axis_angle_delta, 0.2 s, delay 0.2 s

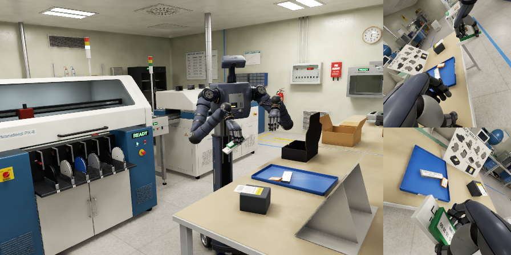R 483 -222 1011, -1 0 -100, 100 0 -1, 50, tips 15 16 124, 21 83 125, 4 79 125, -12 74 121, -27 88 110. L 428 82 1049, 10 -9 -99, -70 70 -13, 30, tips 15 -24 124, 21 -69 125, 4 -70 125, -12 -69 122, -28 -72 109. Base. Camera 1942 -1094 1428, -91 36 -19, 37 93 -3

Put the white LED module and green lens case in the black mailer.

right position: 0.0 0.0 0.0; gripper: 3.6; thumb: 0.1 2.4 -0.4; index: -0.1 -1.8 -0.2; middle: 0.0 -0.6 -0.1; ring: 0.0 0.0 0.0; little: 0.0 0.1 0.0
left gripper: 3.0; thumb: 0.0 0.0 0.0; index: 0.0 0.0 0.0; ring: 0.0 0.0 -0.1; little: 0.0 0.0 0.0
base: 0.0 0.0 0.7
